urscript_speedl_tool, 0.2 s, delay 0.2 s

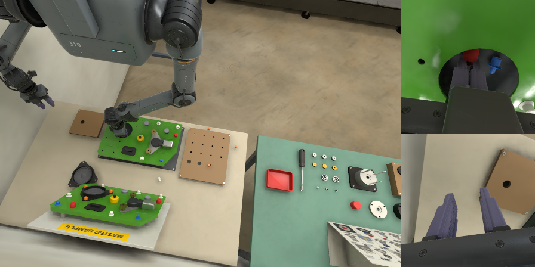R -713 974 567, 1 100 0, 94 -1 34, 35. L -359 1119 477, 0 100 0, -14 0 99, 6. Base. Camera 1135, 5 92 40, 100 -5 0

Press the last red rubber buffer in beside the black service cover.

speedl(in_tool([-0.128, 0.180, 0.001, -0.44, -0.14, 0.24]), a=5) # right
rq_move(161) # right
speedl(in_tool([-0.003, -0.001, -0.135, 0.01, 0.05, 0.00]), a=5) # left
rq_move(254) # left
set_base([0.000, 0.000, 0.00])
